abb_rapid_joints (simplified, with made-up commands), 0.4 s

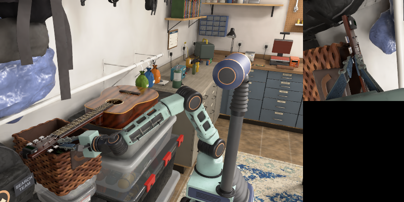R joints -65 29 -11 89 -88 52 -156, 586 443 1049, 97 -1 -24, 24 1 97, 11. Torso joints 178. Camera -148 1193 1622, 37 -86 -35, -91 -41 3
MoveAbsJ [-65.3,29.2,-10.8,89.3,-88.4,51.6,-155.6], v10, fine, tool0;
g_MoveTo 11.3;
Set_torso [177.7];

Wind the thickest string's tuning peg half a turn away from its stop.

MoveAbsJ [-65.3,28.9,-10.6,89.4,-87.7,51.6,-156.2], v10, fine, tool0;
g_MoveTo 23.5;
